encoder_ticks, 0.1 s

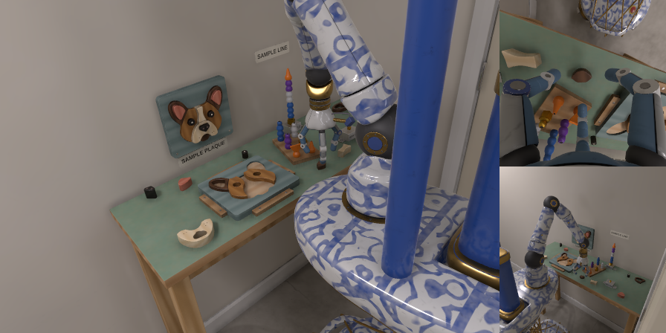R joints -10 29 -46 131 39 34 -140, 349 -171 57, -1 1 -100, 29 96 0, 76, tips 0 -46 146, 40 23 146, -40 22 147. Torso joints 580. Base. Camera -245 599 622, 66 -54 -52, -68 -72 -12
1937,2381,1522,3542,2492,2439,457,76,0,-46,146,40,23,146,-40,22,147,580,0,0,2048

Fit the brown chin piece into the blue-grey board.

1942,2397,1523,3544,2516,2431,432,77,0,-46,146,40,23,146,-40,22,147,579,0,0,2048
